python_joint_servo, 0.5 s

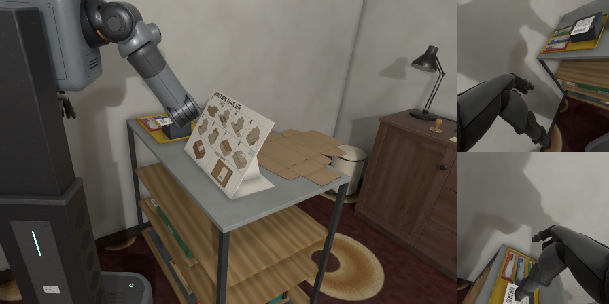R joints -1 34 -17 142 20 -75 21, 487 -165 1146, 23 8 -97, 91 34 25, 71, tips 17 -13 122, 29 105 124, 6 44 75, -13 40 67. L joints -30 34 -55 141 -35 -74 55, 285 102 992, 0 0 -100, -100 0 0, 96, tips 17 13 122, 29 -106 123, 6 -107 125, -18 -107 121. Torso joints 828. Base. Camera -805 -496 1447, 89 -3 -46, -1 -100 5
right.servo_j([-0.017, 0.592, -0.296, 2.478, 0.344, -1.311, 0.359])
right.gripper.move(0.071)
right.move_thumb(0.017, -0.013, 0.122)
right.move_index(0.029, 0.105, 0.124)
right.move_middle(0.006, 0.044, 0.075)
right.move_ring(-0.013, 0.040, 0.067)
left.servo_j([-0.521, 0.593, -0.961, 2.462, -0.609, -1.289, 0.958])
left.gripper.move(0.096)
left.move_thumb(0.017, 0.013, 0.122)
left.move_index(0.029, -0.106, 0.123)
left.move_middle(0.006, -0.107, 0.125)
left.move_ring(-0.018, -0.107, 0.121)
torso.move(0.828)
base.move(0.000, 0.000, 0.000)

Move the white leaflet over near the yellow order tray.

right.servo_j([-0.018, 0.592, -0.296, 2.479, 0.344, -1.311, 0.359])
left.servo_j([-0.519, 0.592, -0.961, 2.461, -0.609, -1.290, 0.957])
base.move(0.000, 0.000, -0.253)
